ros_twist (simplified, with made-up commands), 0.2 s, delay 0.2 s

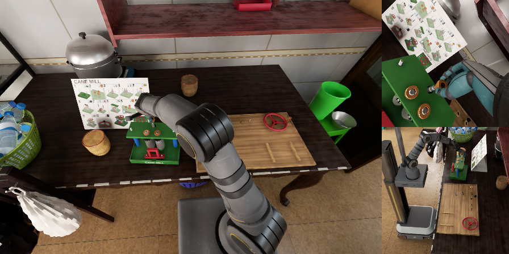R 529 304 964, 0 0 -100, 99 16 0, 19, tips 13 23 104, 18 54 105, 3 56 105. Base. Camera 15 155 1543, 61 -4 -79, -7 -100 0

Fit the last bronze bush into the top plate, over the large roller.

twist: {linear: {x: 0.002, y: -0.001, z: -0.024}, angular: {x: 0.00, y: 0.00, z: 0.00}}
gripper: {position: 0.004}
thumb: {thumb_x: 0.000, thumb_y: 0.000, thumb_z: 0.000}
index: {index_x: 0.000, index_y: 0.000, index_z: 0.000}
middle: {middle_x: 0.000, middle_y: 0.000, middle_z: 0.000}
cmd_vel: {linear: {x: 0.000, y: 0.000}, angular: {z: 0.00}}
